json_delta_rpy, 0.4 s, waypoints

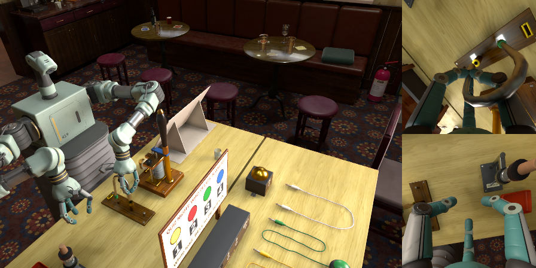R 465 -300 210, 33 -6 -94, -62 -77 -16, 53, tips 0 -34 146, 30 17 147, -30 17 146. L 484 -74 131, 21 -27 -94, -96 11 -25, 4, tips 0 10 145, 8 -5 145, -10 -5 146. Base. Camera 1240 -676 1085, -43 68 -59, 86 51 -3

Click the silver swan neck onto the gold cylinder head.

{"right": {"position": {"x": -0.4, "y": 0.0, "z": 0.2}, "rotation": {"roll": -0.1, "pitch": 0.0, "yaw": 0.0}, "grip": 0.38, "thumb": {"thumb_x": 0.0, "thumb_y": 0.0, "thumb_z": -0.1}, "index": {"index_x": 0.0, "index_y": -0.1, "index_z": 0.1}, "middle": {"middle_x": 0.0, "middle_y": 0.1, "middle_z": -0.1}}, "left": {"position": {"x": -17.7, "y": 72.4, "z": 90.7}, "rotation": {"roll": 3.1, "pitch": 2.4, "yaw": 0.2}, "grip": 0.12, "thumb": {"thumb_x": 0.0, "thumb_y": -20.1, "thumb_z": -13.0}, "index": {"index_x": -26.0, "index_y": 14.9, "index_z": -21.0}, "middle": {"middle_x": 29.0, "middle_y": 15.9, "middle_z": -24.0}}, "base": {"forward": -0.2, "left": 0.0, "turn_left": 0.0}}
